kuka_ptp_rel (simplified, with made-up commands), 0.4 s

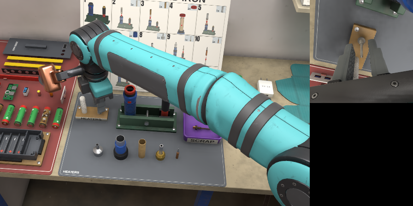R joints -6 22 85 0 73 -73, 858 91 50, 0 0 -100, -98 18 0, 22. Camera 291 372 814, 49 -42 -77, -60 -80 5

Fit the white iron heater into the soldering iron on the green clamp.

PTP_REL {A1 -0.02, A2 0.12, A3 -0.14, A4 -0.01, A5 0.07, A6 0.03}
GRIP(0.5)
